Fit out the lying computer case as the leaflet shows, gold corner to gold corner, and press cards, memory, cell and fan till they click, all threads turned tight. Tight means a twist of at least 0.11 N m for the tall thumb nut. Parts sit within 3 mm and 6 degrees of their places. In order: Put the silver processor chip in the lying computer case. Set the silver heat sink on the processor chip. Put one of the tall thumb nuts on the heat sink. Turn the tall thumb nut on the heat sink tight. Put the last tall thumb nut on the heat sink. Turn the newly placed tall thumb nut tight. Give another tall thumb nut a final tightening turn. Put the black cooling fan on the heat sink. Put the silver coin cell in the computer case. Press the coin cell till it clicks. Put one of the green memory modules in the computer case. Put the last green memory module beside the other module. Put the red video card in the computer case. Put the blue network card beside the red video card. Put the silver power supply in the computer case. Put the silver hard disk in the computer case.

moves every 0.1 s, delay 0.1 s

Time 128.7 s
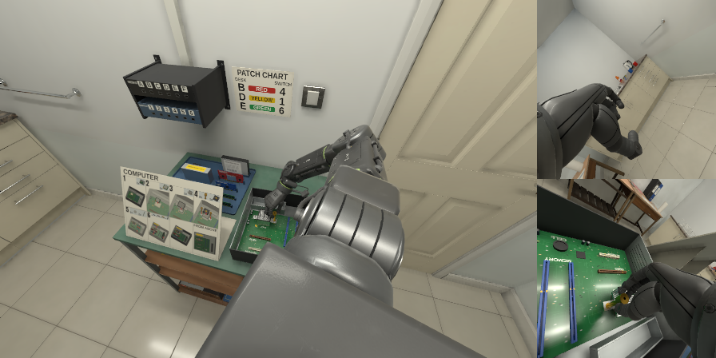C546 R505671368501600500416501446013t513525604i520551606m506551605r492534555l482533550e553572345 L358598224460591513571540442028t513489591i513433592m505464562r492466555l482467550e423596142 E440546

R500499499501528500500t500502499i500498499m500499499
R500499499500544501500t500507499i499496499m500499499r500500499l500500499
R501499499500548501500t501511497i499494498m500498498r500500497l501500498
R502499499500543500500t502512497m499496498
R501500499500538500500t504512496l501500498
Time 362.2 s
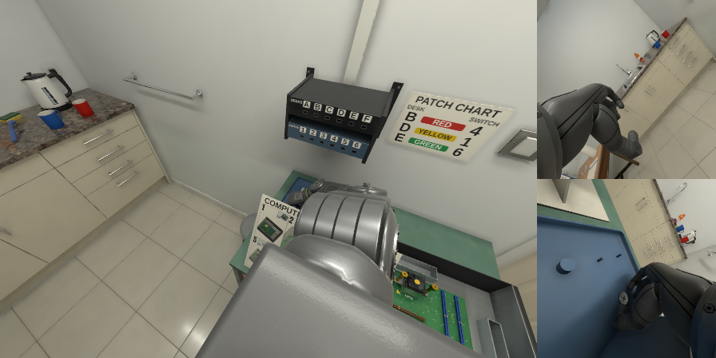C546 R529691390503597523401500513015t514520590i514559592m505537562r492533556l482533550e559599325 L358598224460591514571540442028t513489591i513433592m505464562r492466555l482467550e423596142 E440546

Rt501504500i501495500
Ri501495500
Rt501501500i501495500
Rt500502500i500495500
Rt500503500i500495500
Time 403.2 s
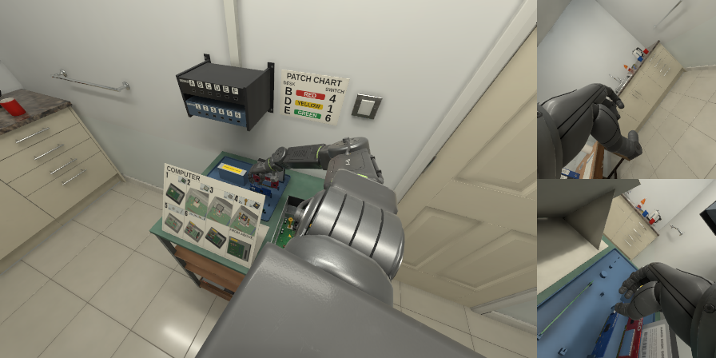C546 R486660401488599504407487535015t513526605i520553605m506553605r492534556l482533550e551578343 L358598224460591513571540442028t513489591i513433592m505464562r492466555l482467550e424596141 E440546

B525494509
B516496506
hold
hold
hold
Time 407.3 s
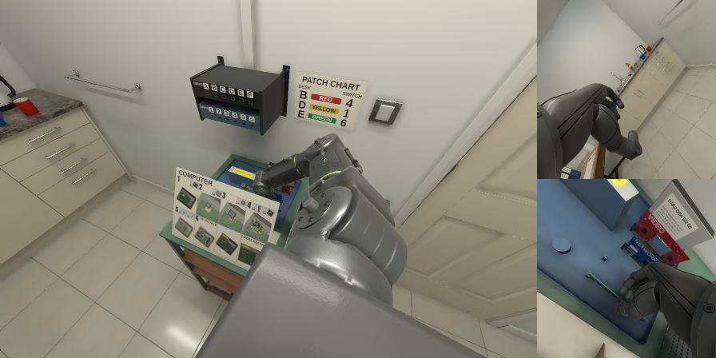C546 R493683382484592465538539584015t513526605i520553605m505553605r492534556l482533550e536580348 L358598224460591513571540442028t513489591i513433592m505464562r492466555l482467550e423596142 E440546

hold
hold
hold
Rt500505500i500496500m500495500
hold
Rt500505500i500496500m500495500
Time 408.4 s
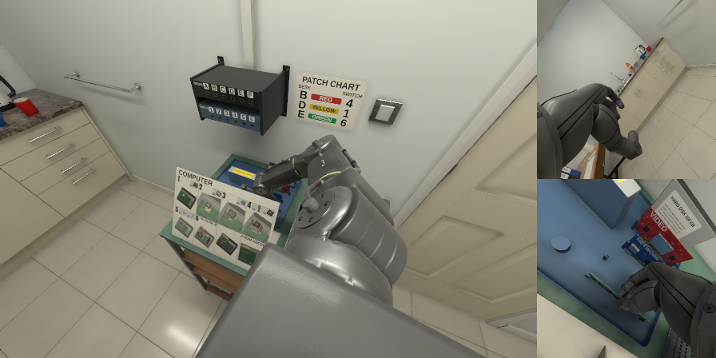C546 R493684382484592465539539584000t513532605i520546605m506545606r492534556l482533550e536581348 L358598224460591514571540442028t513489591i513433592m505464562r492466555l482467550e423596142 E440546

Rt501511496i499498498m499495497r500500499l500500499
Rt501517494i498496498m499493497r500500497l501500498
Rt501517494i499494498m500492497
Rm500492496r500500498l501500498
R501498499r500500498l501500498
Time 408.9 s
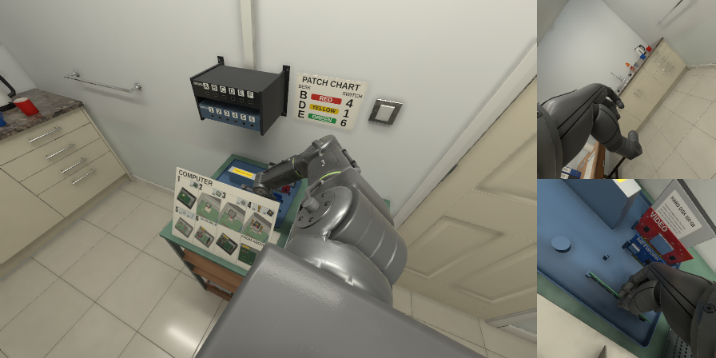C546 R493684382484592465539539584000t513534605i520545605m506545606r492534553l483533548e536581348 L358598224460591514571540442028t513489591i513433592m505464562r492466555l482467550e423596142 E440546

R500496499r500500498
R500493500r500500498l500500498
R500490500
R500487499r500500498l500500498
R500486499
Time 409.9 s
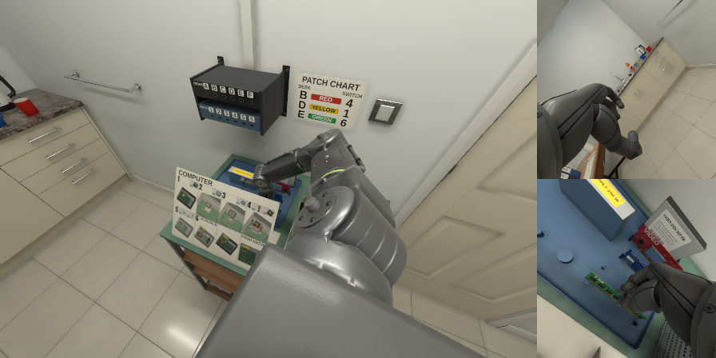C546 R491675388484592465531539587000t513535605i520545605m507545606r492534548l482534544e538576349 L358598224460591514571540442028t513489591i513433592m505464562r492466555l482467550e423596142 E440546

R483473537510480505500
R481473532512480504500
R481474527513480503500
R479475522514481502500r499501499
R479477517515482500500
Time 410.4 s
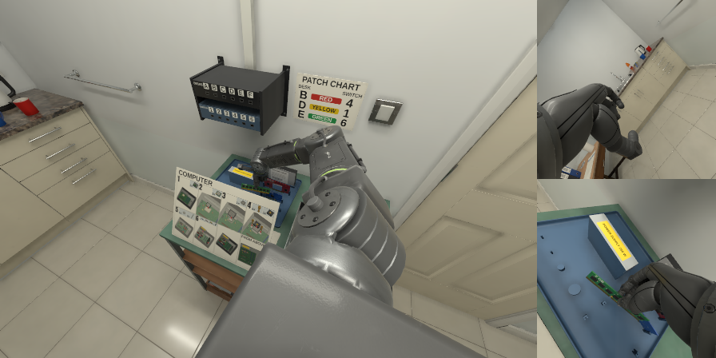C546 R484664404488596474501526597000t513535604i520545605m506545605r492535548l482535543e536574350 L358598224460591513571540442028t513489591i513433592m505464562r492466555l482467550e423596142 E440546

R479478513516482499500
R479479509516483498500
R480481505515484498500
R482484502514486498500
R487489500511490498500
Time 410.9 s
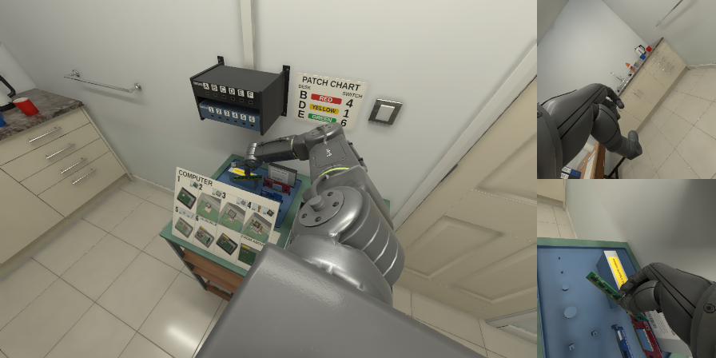C546 R475656410495600494476504597000t513535604i520545605m506545605r491535547l482535543e535573350 L358598224460591513571540442028t513489591i513433592m505464562r492466555l482467550e423596142 E440546

hold
hold
R500499499
hold
hold
B497501498
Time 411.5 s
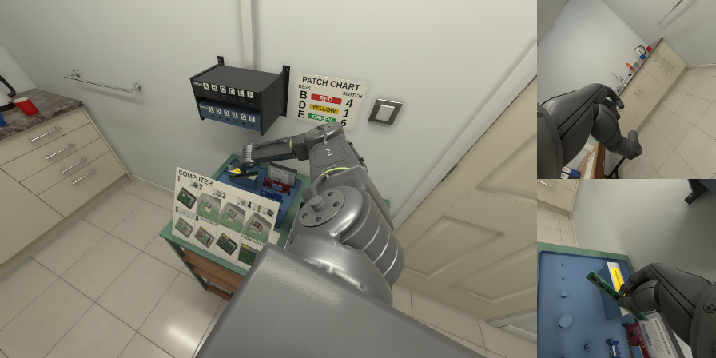C546 R472654410496600502469497595000t513535604i520545605m506545605r491535547l482535543e535573350 L358598224460591513571540442028t513489591i513433592m505464562r492466555l482467550e423596142 E440546

Rt503514494i498494497r500501500 B489504494
B477508487
B465512480
B454516473
B446519468
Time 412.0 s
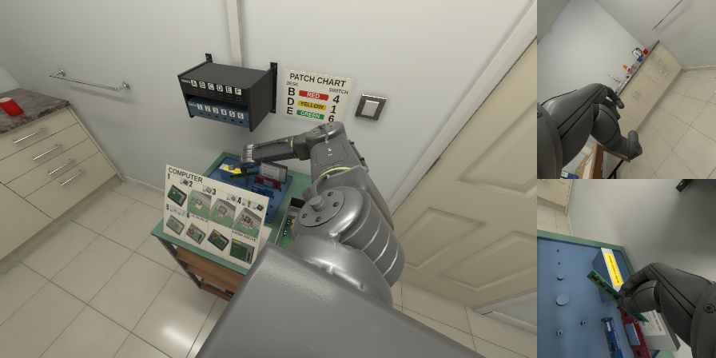C546 R473654409496600501469497595000t513535604i520545605m506545605r491536547l482535543e538572349 L359598223460591513571540442028t513489591i513433592m505464562r492466555l482467550e425595140 E440546

B440521465
B437523463
R498500499 B437523463
B439522464
B443520466
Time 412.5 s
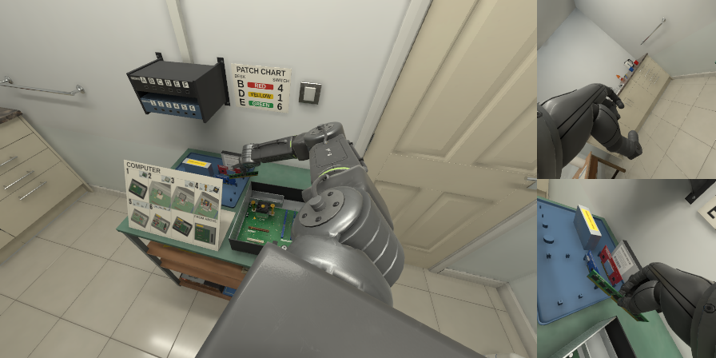C546 R472654410496600502469497595000t513535604i520545605m506545605r491536547l482535543e535573351 L358598224460591514571540442028t513489591i513433592m505464562r492466555l482467550e423596142 E440546

B449518470
B458515476
B469511482
B482507489
hold
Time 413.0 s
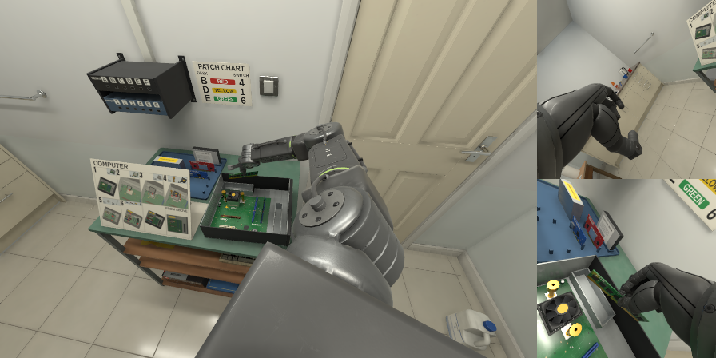C546 R471653411496600502469497595000t513535604i520545605m506545605r491536547l482535543e533573352 L357597225460590514571540442028t513489591i513433592m505464562r492466555l482467550e422596144 E440546

hold
hold
hold
hold
hold
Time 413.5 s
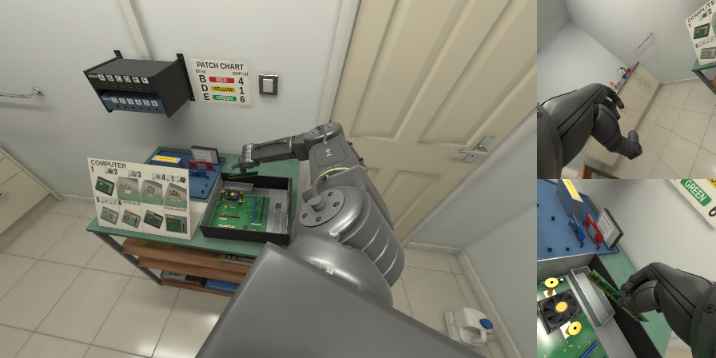C546 R472654410496600501469497595000t513535604i520545605m506545605r491536547l482535543e536573350 L358598224460591513571540442028t513489591i513433592m505464562r492466555l482467550e424596141 E440546

hold
hold
hold
hold
hold
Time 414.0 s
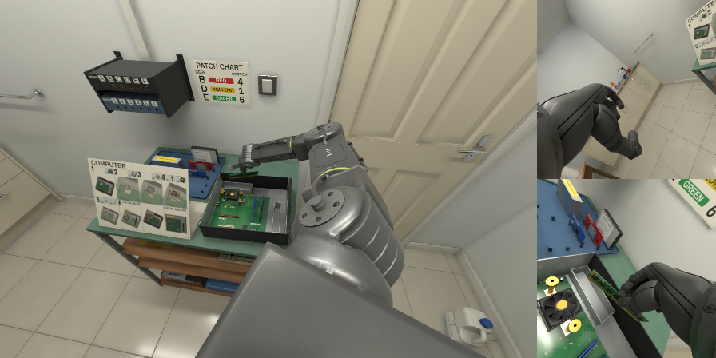C546 R472654410496600501469497595000t513535604i520545605m506545605r491536547l482535543e536573350 L358598224460591513571540442028t513489591i513433592m505464562r492466555l482467550e424596142 E440546

hold
R501498499499496499500
R500499499498492498500
R499500499497486496500
R500502498496483496500
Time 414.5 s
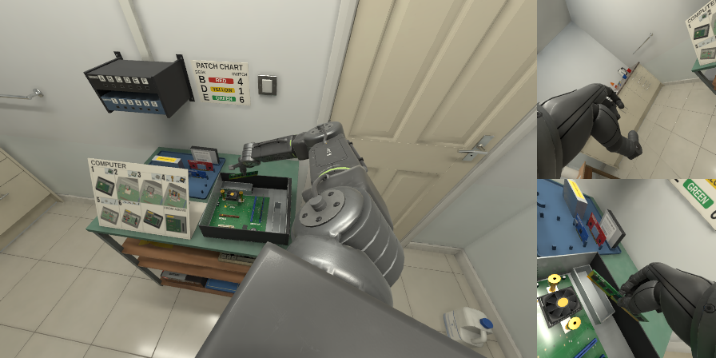C546 R472654410498600499462500592000t513535604i520545605m506545605r491536547l482535543e535572351 L358598224460591514571540442028t513489591i513433592m505464562r492466555l482467550e423596142 E440546

R501503496496480496500
R503504495496479497500
R504504493496478497500
R504505491497478498500
R505507489497478499500
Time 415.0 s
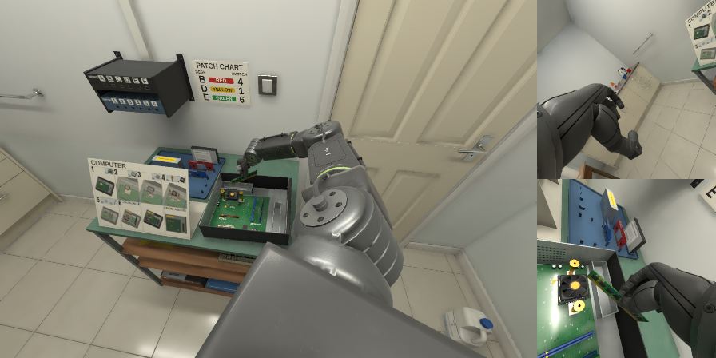C546 R473656408505600493436508576000t513535604i520545605m506545605r491536547l482535543e534572351 L358598224460591514571540442028t513489591i513433592m505464562r492466555l482467550e423596142 E440546

R505509487497477499500t504513495i499493497
R507510486498477500500
R508512484499477500500
R509513482500478501500
R510514480500478501500
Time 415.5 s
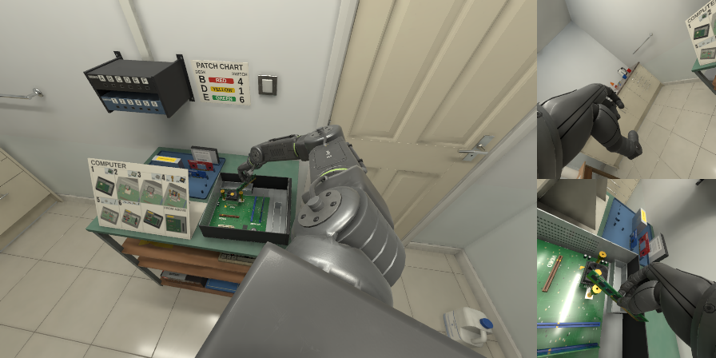C546 R476661402507599493414510550000t513535604i521545605m506544605r491536547l482535543e536575349 L358598224460591514571540442028t513489591i513433592m505464562r492466555l482467550e423596142 E440546

R511516477500477502500
R512518475501477503500
R514520473502478503500
R514521472504479503500
R514521474504483503500
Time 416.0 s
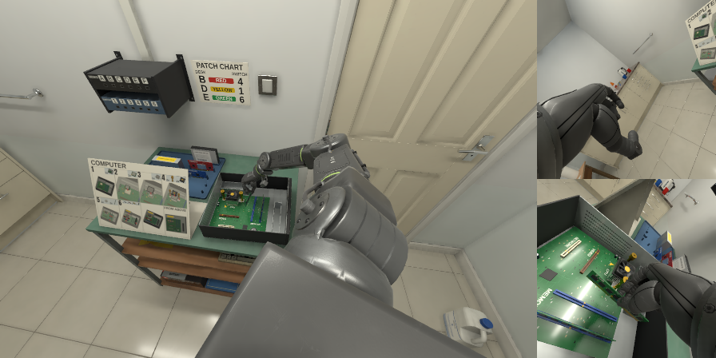C546 R481669392506600497402506520000t513535604i521545605m506544605r491536547l482535543e541579347 L358598224460591514571540442028t513489591i513433592m505464562r492466555l482467550e423596142 E440546

R511518478504487503500
R507512486502492502500
R504505493
hold
hold
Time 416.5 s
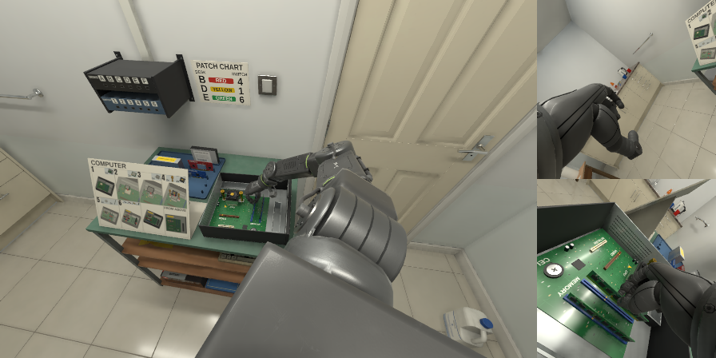C546 R483675386503600501400503508000t513535604i521545605m506544605r491536547l482535543e543582345 L358598224460591513571540442028t513489591i513433592m505464562r492466555l482467550e423596142 E440546

hold
R498505500501500497500
R496510500502499495500
R495512500
R498510499502500497500
R500507499501500499500
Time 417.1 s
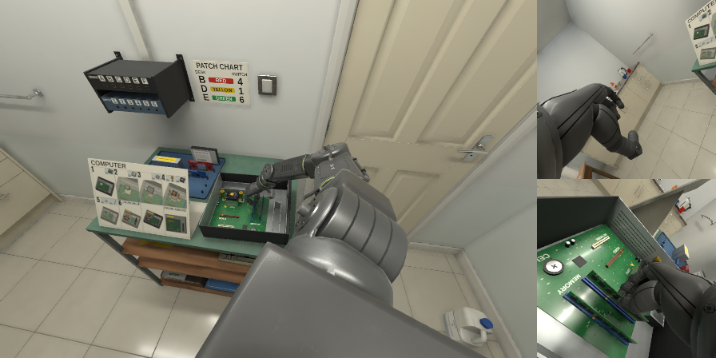C546 R482678387507600502400507507000t513535604i521545605m506544605r491536547l482535543e540585345 L358598224460591513571540442028t513489591i513433592m505464562r492466555l482467550e423596142 E440546

R501505499e495502500
R501503499
R501502499
R500502499
hold
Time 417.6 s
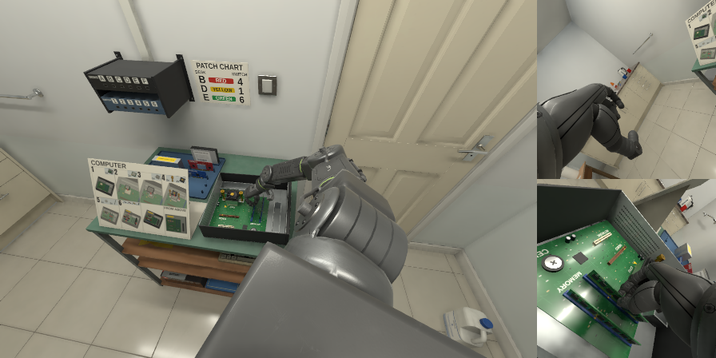C546 R482680387508600503401508507000t513535604i521545605m506544605r491536547l482535543e539585345 L358598224460591514571540442028t513489591i513433592m505464562r492466555l482467550e423596142 E440546

hold
hold
R502502498t504518492i497492496m498490495
R503503498t505531482i496485492m498484490r500500501l500500501
R504505499t508540471i495480488m498479486
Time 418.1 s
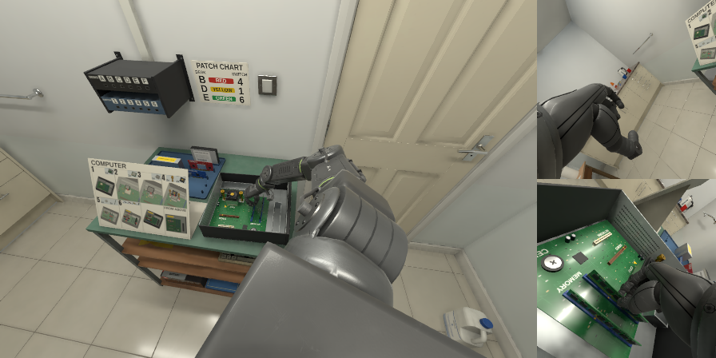C546 R482680387508600503401508507000t512535604i519544604m504544605r491536547l482535543e539586345 L358598224460591514571540442028t513489591i513433592m505464562r492466555l482467550e423596142 E440546

R503507499t509540471i496479488
R503509499r500500499l500500499
R503511498m498479485
R504513498t507540471
R504515499t507541469i496481489m498479486
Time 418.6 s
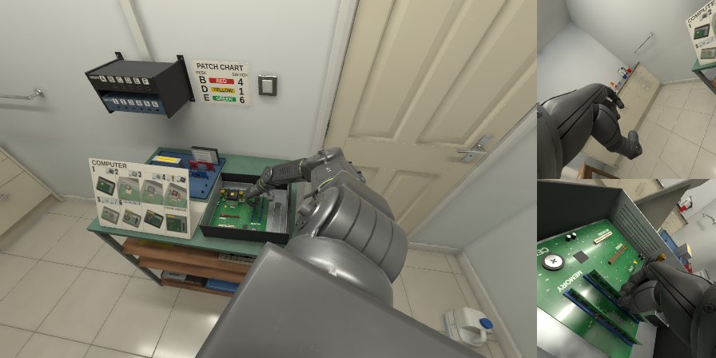C546 R483681388507600504401507507000t513535604i519543604m505543604r491536547l481535543e538587345 L358598224460591514571540442028t513489591i513433592m505464562r492466555l482467550e423596143 E440546

R504515499
R505516499
R505516499
hold
R504509500
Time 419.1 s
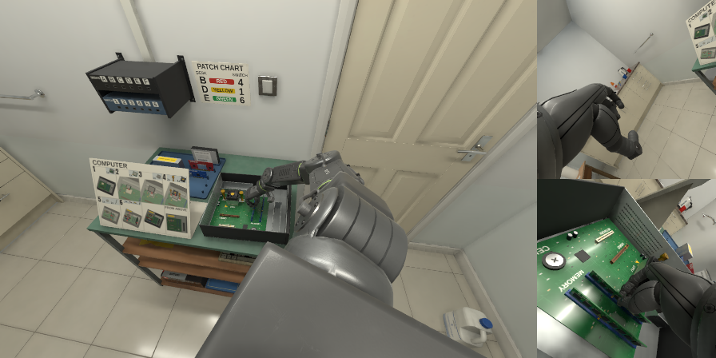C546 R482682388507600504400507507000t513535604i519543604m505543604r491536547l481535543e537589345 L358598225460591514571540442028t513489591i513433592m505464562r492466555l482467550e423596144 E440546

R504505500
R503501501
R503499500
R503499500
hold
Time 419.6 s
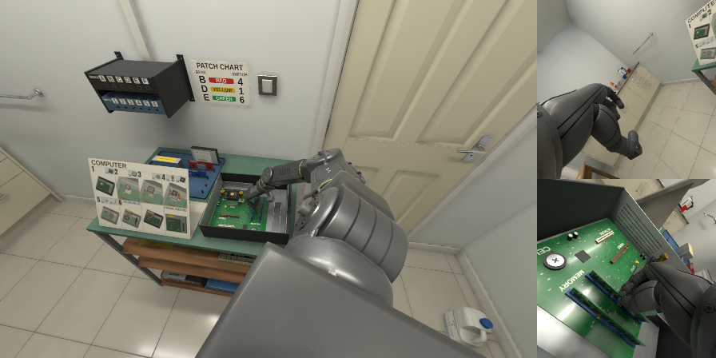C546 R483682387508600503401507507000t514536604i519544604m505544605r491536547l481535543e538587344 L358598224460591514571540442028t513489591i513433592m505464562r492466555l482467550e423596142 E440546

hold
hold
R502499500t505535477i497483491m498481487
R501499501t503528484i497487494m499485491
R500498501t502522490i499490496m499488493
R500497501t502518492i501492497m499490494
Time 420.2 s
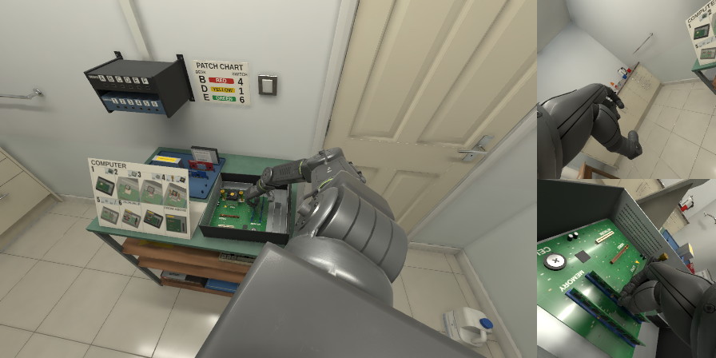C546 R483681386508600503401508507000t513535604i516544604m505544605r491536547l481535543e538587344 L358598224460591514571540442028t513489591i513433592m505464562r492466555l482467550e423596142 E440546

Rt501516494i502493498m500491496
R500498500t500514494i499494497m500493496
Rt500513495i499495498m500493497
Rt500512496m499494497
Rt500511496i499496498
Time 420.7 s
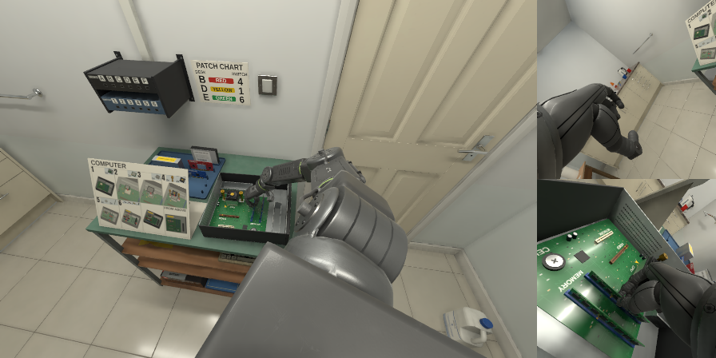C546 R482681387508600503401508507000t514534605i519545605m506544605r491536547l481535543e538587344 L358598224460591514571540442028t513489591i513433592m505464562r492466555l482467550e423596142 E440546

Rt499510496
R500498500
R499498500i500496499m499495497
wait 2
Rt499510497
hold
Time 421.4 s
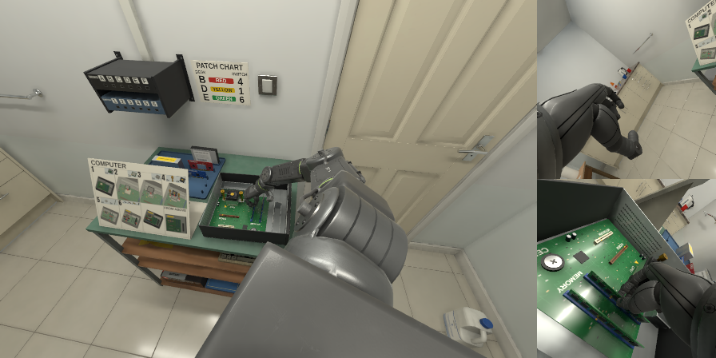C546 R482681387508600503401508507000t514534605i520545605m505544605r491536547l481535543e538587344 L358598224460591514571540442028t513489591i513433592m505464562r492466555l482467550e423596142 E440546

hold
Rt500505498i499498499m500497499
R501497500t500500499i499500500m500500501
R501496500t500499500i500501500m500501500
R501494499t500499500i501502500m500502499
R500493499t500498500i501502500m500502499
R500491500500501500500t500497500i500503500m500503500
R500484509499507498500t499493500i500506500m500507500r500500501l500499503
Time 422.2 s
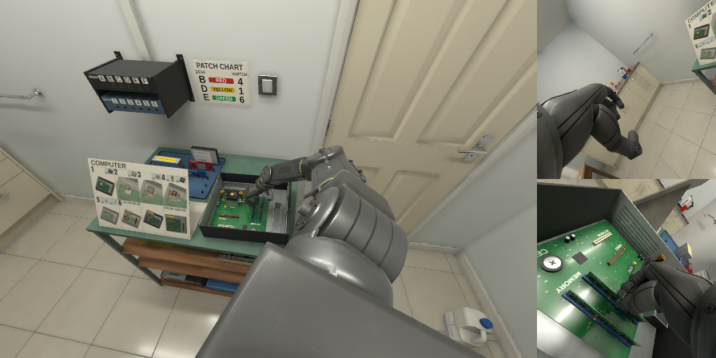C546 R482679387508600503401508507003t514531605i520547605m505547605r491536547l481535543e539585345 L358598224460591514571540442028t513489591i513433592m505464562r492466555l482467550e423596142 E440546

R499477519498515496500r500498505
R498472529497524494500m500504500r500499504l501498503
R498470535498531493500l501499504
R499472536501535494500r500500502
R499474534504536496500l500500503
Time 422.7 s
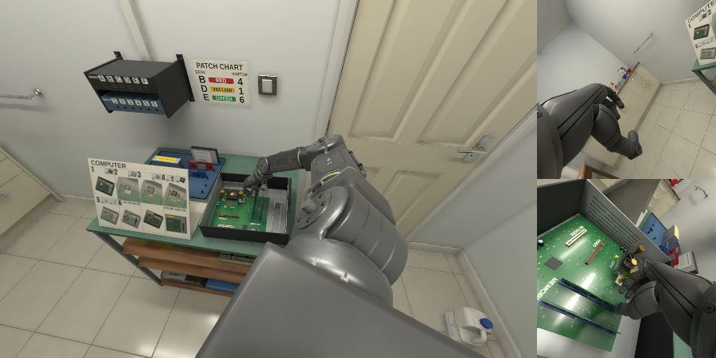C546 R481669397515599497408516535015t513525605i520553605m505553605r491535551l482533548e536577349 L358598224460591513571540442028t513489591i513433592m505464562r492466555l482467550e423596142 E440546

R500477530506536498500r500500502
R500480525508536501500r500500502
R501484522510536503500
R500487518512535505500r500500501e499496501
R501490514513534508500e499500501
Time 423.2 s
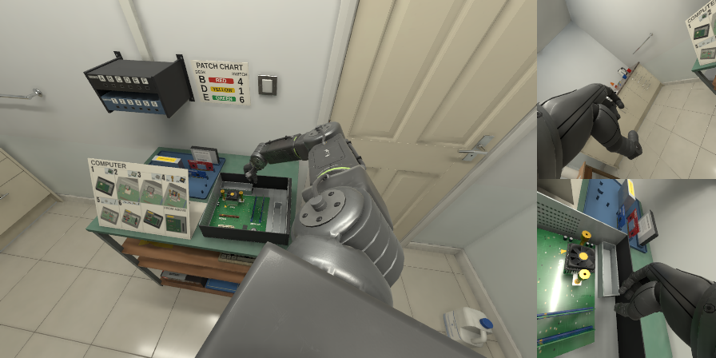C546 R481661409515599498439510579015t513525605i520553605m505553605r492534554l482533550e535572350 L358598224460591513571540442028t513489591i513433592m505464562r492466555l482467550e423596142 E440546

R501493511513533511500r500499501
R502495506513529512500
R501497503511524512500
R501498501508515508500
hold
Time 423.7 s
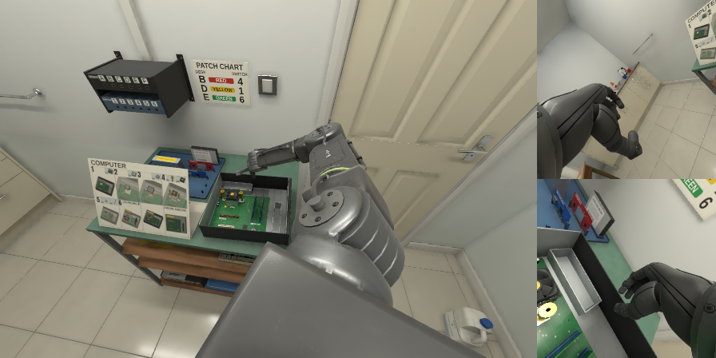C546 R481659414502599512478489597015t513525605i520553605m505553605r492534555l482533550e536574350 L358598224460591513571540442028t513489591i513433592m505464562r492466555l482467550e423596142 E440546

R501499499
hold
hold
hold
B504500500
B511501500
